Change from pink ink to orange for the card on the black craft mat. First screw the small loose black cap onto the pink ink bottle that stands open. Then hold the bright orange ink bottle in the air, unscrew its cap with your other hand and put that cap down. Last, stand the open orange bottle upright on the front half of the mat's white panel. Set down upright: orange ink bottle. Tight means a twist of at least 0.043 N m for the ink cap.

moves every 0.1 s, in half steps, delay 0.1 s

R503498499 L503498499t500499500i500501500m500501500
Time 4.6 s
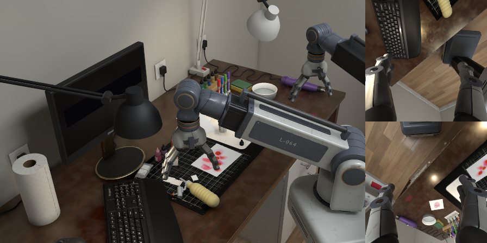C534 R610715607500600500402500482126t500425646i512574647m488574647e624660587 L498706491500600500598500518126t500575645i512426647m488426647e521654488

L497506516502494501500t500491500i500509500m500509500
L487516544504484501500t500488500i500512500m500512500
L479528573506472500500t500489500i500511500m500511500
L473536590506464500500t500492500i500511500m500511500
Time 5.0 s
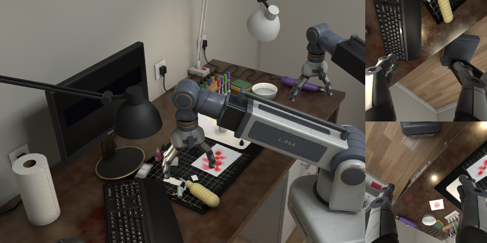C534 R610715607500600500402500482126t500425646i512574647m488574647e624660587 L496708496500600501597500524112t500565646i512436647m488436647e520655491

L471540598508460501500t500493500i500511500m500511500
L470542600509460503500t500494500i500511500m500511500
L472542600509460503500t500494500i500511500m500511500
L472542600510458501500t500494500i500511500m500511500
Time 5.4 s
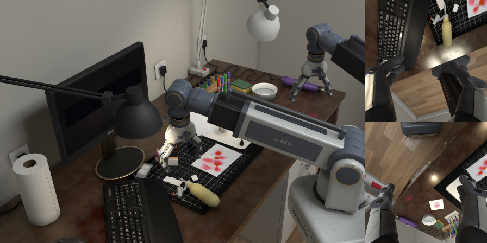C534 R610716607500600500402500482126t500425646i512574647m488574647e624660587 L490717516499600506587498550090t500556646i512449647m488449647e515661504

L470540600510456501500t500493500i500511500m500511500
L470540600512456502500t500492500i500504500m500504500
L470540600511458504500t500491500i500505500m500505500
L470540600509458503500t500491500i500504500m500504500
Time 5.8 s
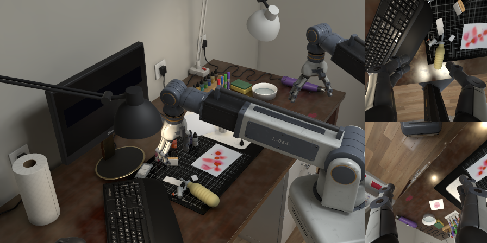C534 R610716607500600500402500482126t500425646i512574647m488574647e624660587 L484726536496599511568495573072t500548646i512459647m488459647e510668518

L472540600510456501500t500491500
L472542600510456501500t500495499i500507499m500507499
L470542600509456503500i500501500m500501500
L470540600509458503500t500493499i500505499m500505499
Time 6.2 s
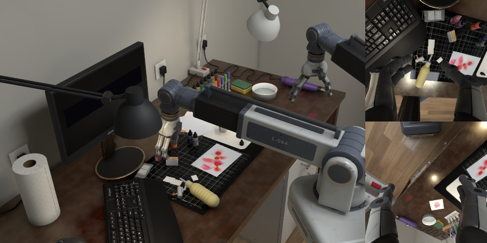C534 R610716607500600500402500482126t500425646i512574647m488574647e624660587 L477735557491598515543491590057t500539646i512465646m488465646e506675534

L470540600510458501500t500499500i500498500m500498500
L472540600510458501500
L472540600509460503500
L472540600509462503500
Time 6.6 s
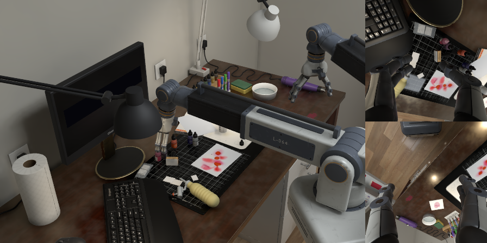C534 R610716607500600500402500482126t500425646i512574647m488574647e624660587 L471744577485597517516486598055t500537645i512464646m488464646e501683551

L473540590508468503500
L475538578506476502500
L481534561504486501500
L486530548
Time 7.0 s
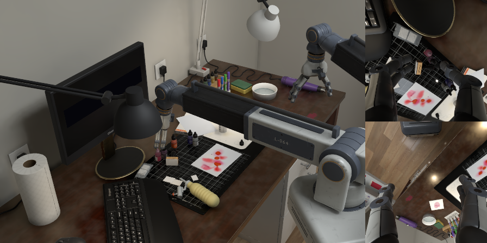C534 R610716607500600500402500482126t500425646i512574647m488574647e624660587 L465753595481597517496482598057t500537645i512464646m488464646e497691567

L494520530502498501500
L500508513
hold
hold
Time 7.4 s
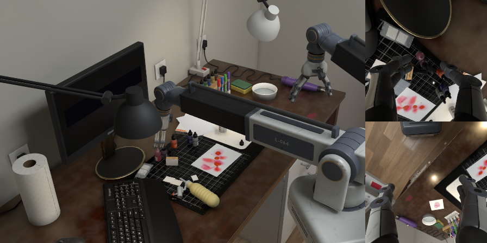C534 R610716607500600500402500482126t500425646i512574647m488574647e624660587 L463757601480596517494481598057t500537645i512463646m488464646e495696574

hold
L501496498
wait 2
L501494496
L501492496
hold
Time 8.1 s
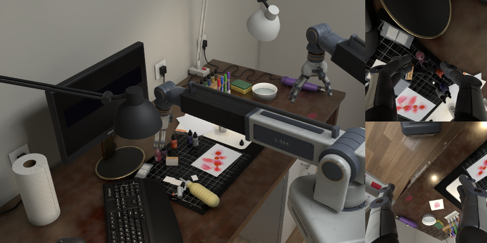C534 R610716607500600500402500482126t500425646i512574647m488574647e624660587 L463757600480596517494481598057t500537645i512463646m488464646e495695574

hold
hold
L497516497t500492500i500508500m500508500
L494536494500498500500t500488500i500512500m500512500
L496548494t500488500i500512500m500512500
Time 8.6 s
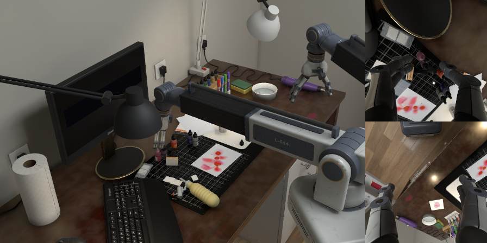C534 R610716607500600500402500482126t500425646i512574647m488574647e624660587 L463759600480596517494481598050t500534645i512467647m488467647e495696574

L499544497t500496499i500503499m500503499
L503542499t500498500i500502500m500502500
L503538499t500496499i500503499m500503499
L503532499t500490498i500508499m500508499
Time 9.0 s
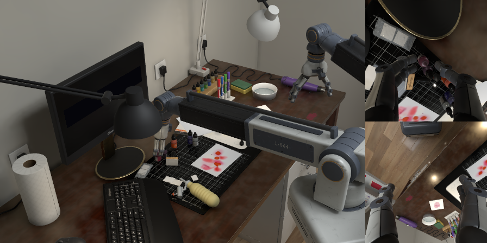C534 R610716607500600500402500482126t500425646i512574647m488574647e624660587 L462768599480597517493481598034t500526645i512474646m488474646e494704573

L501522498t500499500i500501500m500501500
L503512499t500495499i500504500m500504500
Lt500505501i500498501m500498501
Lt500504501
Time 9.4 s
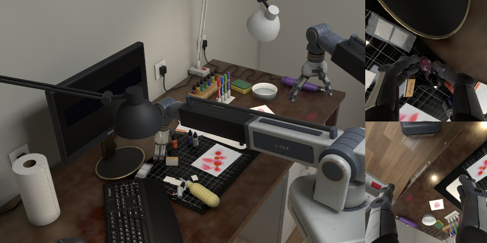C534 R610716607500600500402500482126t500425646i512574647m488574647e624660587 L462773600480596517493481598024t500520644i512479646m488479646e494709573

L501496498t500499502i500502501m500502501
Li500504500m500504500
Lt500495500i500505500m500505500
Lt500494500i500505500m500505500
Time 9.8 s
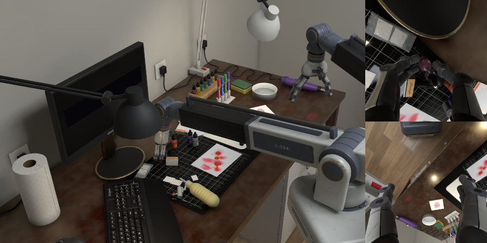C534 R610716607500600500402500482126t500425646i512574647m488574647e624660587 L462773600480596517493481598023t500520646i512480647m488480647e494709573

Lt500494499i500505500m500505500
Lt500499500i500505500m500500499
Li500502500m500500499
Lt500492497i500504498m500506498
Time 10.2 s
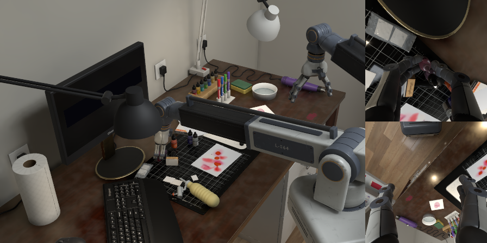C534 R610716607500600500402500482126t500425646i512574647m488574647e624660587 L462773599480596517493481598018t500518646i512485647m488481647e494709573

Lt500486495i500507497m500511497
Lt500486495i500508497
hold
hold
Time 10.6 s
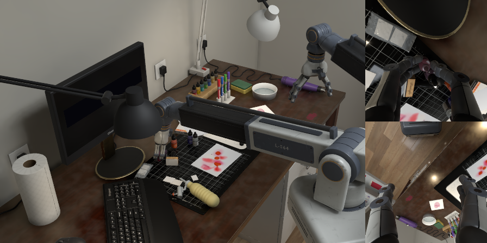C534 R610716607500600500402500482126t500425646i512574647m488574647e624660587 L462773599480596517493481598015t500516645i512485646m488482647e494709573

R499508504496508505500t500508500i500492500m500492500 L499474497t500489496i500508497m500511497
R495518509490518511500t500512500i500488500m500488500 L495446496
R492528512483528518500t500511500i500489500m500489500 L497418497
R489532513480534521500t500509499i500490499m500490499 L503406497
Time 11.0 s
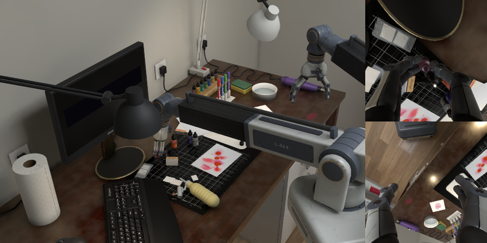C534 R609718608495600496401495490112t500435646i512564647m488564647e625661589 L462767599480596517493481598015t500516645i512485646m488482647e494705573

R489536513480538523500t500507500i500489500m500489500 L527402503500504500500
R491536514480540523500t500506500i500489500m500489500 L553412512500510500500
R492534512480540523500t500506500i500488500m500488500 L586446521499514502500
R492534512480538523500t500507500i500489500m500489500 L605482526499518502500
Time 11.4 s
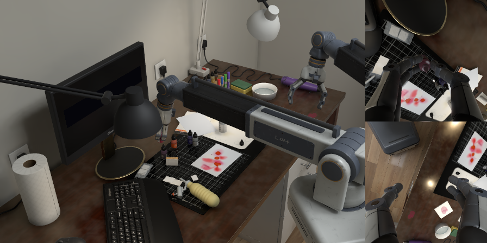C534 R606726611478596485404480518091t500443646i512551647m488551647e631669597 L468749601480596518498481598015t500516645i512485646m488482647e498690573

R492534512480538523500t500507500i500489500m500489500 L617504528498520499500t500488495i500509497
R492532512480538523500t500508500i500488500m500488500 L617508528498520499500t500489496i500508497m500511496
R490532509480538523500t500509500i500495500m500495500 L617508530498520499500
R492532510481538523500t500509500i500495500m500495500 L617510530500520500500
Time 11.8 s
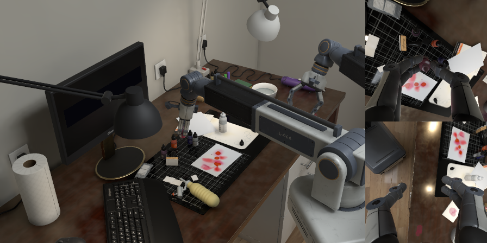C534 R603733613459589480416471546069t500452646i512538647m488538647e638678603 L491750607482596520511482598015t500516645i512485646m488482647e517689576

R492530510481538523500t500509500i500497500m500497500 L617510530500520500500
R492530510479540524500t500501500i500499500m500499500 L617508528500520500500
R490532509479540524500t500506499i500493499m500493499 L617506528498520499500
R490532509480538523500t500503500i500499500m500499500 L617508528498520499500
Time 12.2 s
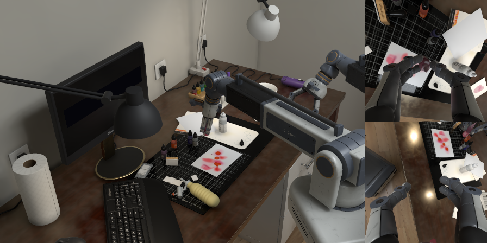C534 R601739616440578482437468571058t500460646i512535647m488535647e645689604 L514752613485596521524483595015t500516645i512485646m488482647e536691579

R491532508480538523500t500507499i500495499m500495499 L617510528500520500500
R491532508480538523500t500502500i500502500m500502500 L617510528500520500500
R491532508480538523500t500501500 L617508528498520499500
R489532509480538523500 L617508530498520499500
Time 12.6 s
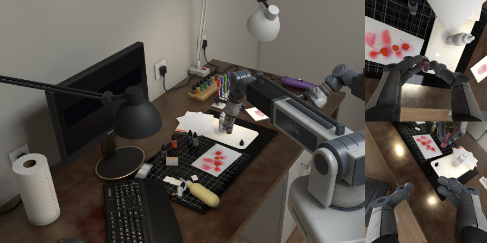C534 R598746618425565489463472588050t500465645i512532646m488532646e651701602 L538754619487597522537484591015t500516645i512485646m488482647e554693582

R489534509480540523500 L617508530500520500500
R489534509480540523500 L615510527500520500500
R487536508480538523500 L605518526500518500500
R487536508480538523500 L588530522500514500500
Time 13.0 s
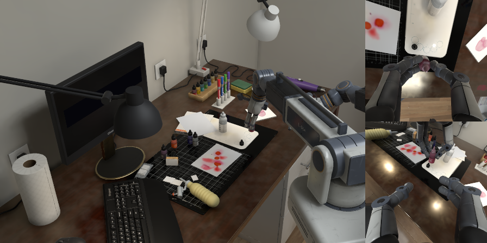C534 R596753621414551503492482598052t500465645i512534646m488534646e655713597 L561757625490597523550485585015t500516645i512485646m488482647e572695586

R485536507482538521500 L557550513500510500500
R484538509483536519500 L526562505
R478546509487526514500 L506558500
R470552509490518511500 L501542498i500509497m500512496
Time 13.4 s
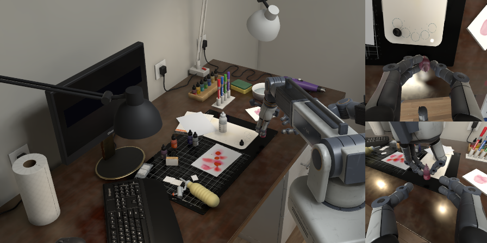C534 R592761623410540519519496598052t500465645i512534646m488534646e655725590 L571768628491597523555485582015t500516645i512485646m488482647e582703589

R468550508496510507500 L501526498i500508497m500511496
R473540505 L501516498
R484522503500502500500 L501506498
Lt500488495i500508497m500511496
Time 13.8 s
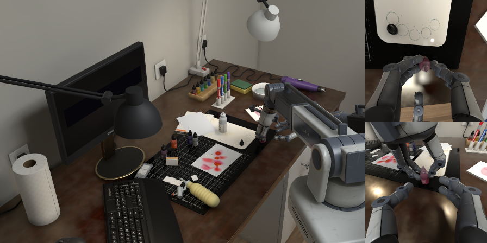C534 R586770625410537523525500597052t500465645i512534646m488534646e650736590 L571773628491597524555485582014t500516646i512485646m488483647e582708589

Lt500487495i500509497m500512496
Lt500485494i500511496m500513495
Lt500484493m500514495
hold
hold
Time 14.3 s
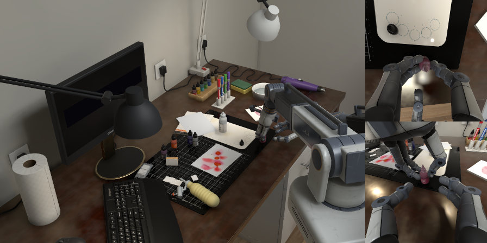C534 R586771625410537523525500597052t500465645i512534646m488534646e649737590 L571773628491597524555485582014t500516645i512486646m488483646e582708589

R501496498
R501494498
hold
hold
hold
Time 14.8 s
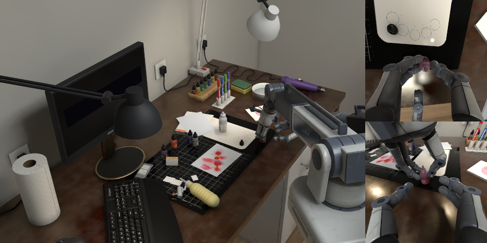C534 R586770625410537523525500597052t500465645i512534646m488534646e649736590 L571773628491597524555485582014t500516645i512486646m488483646e582708589

Lt500492497i500506498m500507498
L501500498t500500501i500501500m500501500
L501498498t500501500i500498500m500499500
Lt500502500i500497500m500497500
L501496498t500503499i500496500m500496500
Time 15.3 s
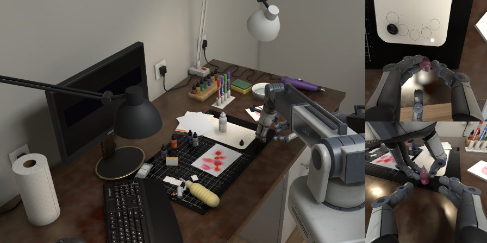C534 R586770625410537523525500597052t500465645i512534646m488534646e649736590 L571773628491597524555485582018t500518646i512485646m488482647e582708589

L499490497t500507499i500492500m500493500
L499466497
L499440497t500501500i500498500m500501500
L491430497497492497500m500503500
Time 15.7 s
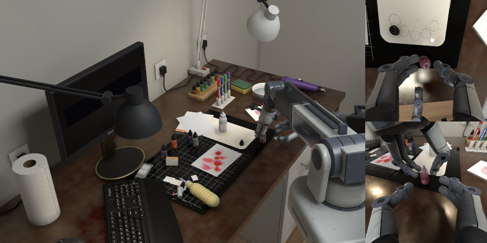C534 R586770625410537523525500597052t500465645i512534646m488534646e649736590 L571769628491597524555485582030t500524645i512478646m488475647e582707589

L481436493493484496500
L467464491492474493500
L461492491490468492500
L455510489488466492500
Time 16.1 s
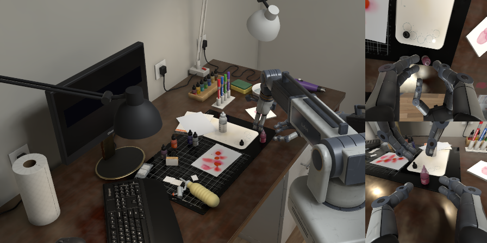C534 R586770625410537523525500597052t500465645i512534646m488534646e649736590 L567760626492598518543487589026t500522645i512479646m488479647e579697590

L455514489488466492500
L456512487488464492500
L455510489488464492500
L457510489488466492500
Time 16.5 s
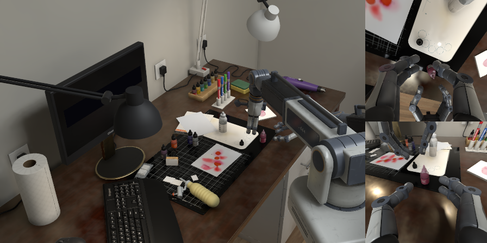C534 R586770625410537523525500597052t500465645i512534646m488534646e649736590 L558763624495600508519493598026t500522645i512479646m488479647e570698595

L460510488490468492500
L468508489492474493500
L477506492493482496500
L489502496
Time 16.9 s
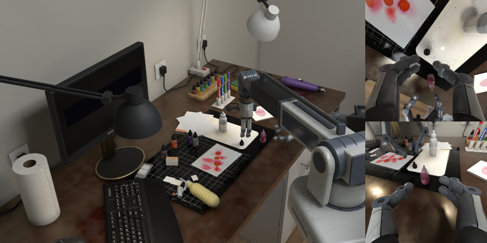C534 R586770625410537523525500597052t500465645i512534646m488534646e649736590 L550765622499600501499499600026t500522645i512479646m488479647e561700598

hold
L501496498500500500500
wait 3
R481506500t500508500i500492500m500492500 L499514504
R461516502t500502500i500498500m500498500 L499532510
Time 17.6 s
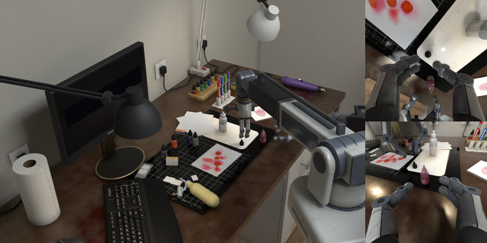C534 R586770625410537523525500597052t500465645i512534646m488534646e649736590 L549765622500600500496500600026t500522645i512479646m488479647e559701599

R450520504t500506499i500496499m500496499 L499542510
R455518508t500505500i500495500m500495500 L500538506
R462514506i500496500m500496500 L500532500
R473510505t500504501i500496501m500496501 L501528498
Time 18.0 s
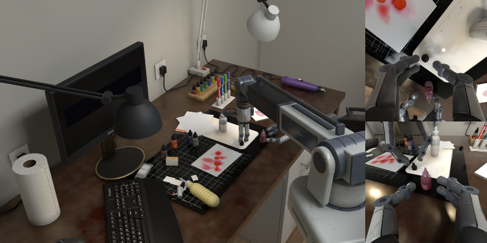C534 R578774626410537523525500597040t500471645i512529646m488529646e642740592 L549773624500600499497501600026t500522645i512479646m488479647e558707601

R485502501t500502500i500499500m500499500 L501520498
Rt500505498i500496499m500496499 L501516498
Rt500501500i500498500m500498500 L501508498
Rt500499500
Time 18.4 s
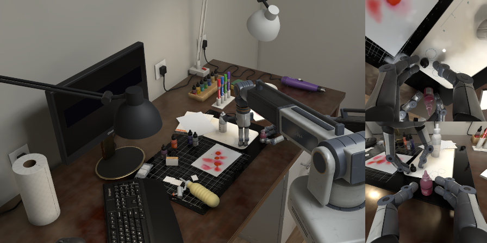C534 R574776627410538523525500597032t500476645i512525646m488525646e638741593 L549778624500600500497500600026t500522645i512479646m488479647e558711601

Rt500502501i500497501m500497501 Lt500496500i500503500m500504500
R500498500t500504500i500496500m500496500 Lt500495500i500504500m500505500
Ri500495500m500495500 Li500504500
Rt500505500i500495500m500495500 Lt500495500i500504500m500505500
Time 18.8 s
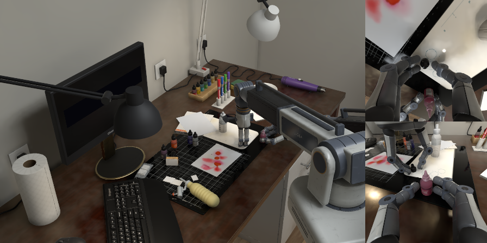C534 R574776627410537523525500597025t500479645i512521647m488521647e638741593 L549778624500600500497500600020t500519645i512482646m488482647e558712601

Rt500504500i500495500m500495500 Lt500495500i500504500m500505500
Rt500499500i500495500m500495500 Lt500495500i500504500m500505500
Rt500502499i500498499m500498499 Lt500495500i500504500m500505500
Rt500507497i500496498m500496498 Lt500499500i500499500m500501500
